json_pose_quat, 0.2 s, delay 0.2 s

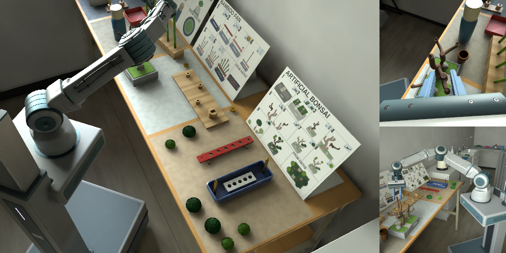R 674 -62 228, 13 64 -76, 98 -22 -1, 29. Base. Camera -539 -732 1214, 60 21 -77, 34 -94 1
{"arm": {"position": [0.674, -0.062, 0.228], "rotation": [0.222, -0.733, -0.585, -0.268], "gripper": 0.029}, "base": [0.000, 0.000, 0.000]}

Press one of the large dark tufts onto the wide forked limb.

{"arm": {"position": [0.617, -0.123, 0.259], "rotation": [0.185, -0.801, -0.487, -0.293], "gripper": 0.069}}
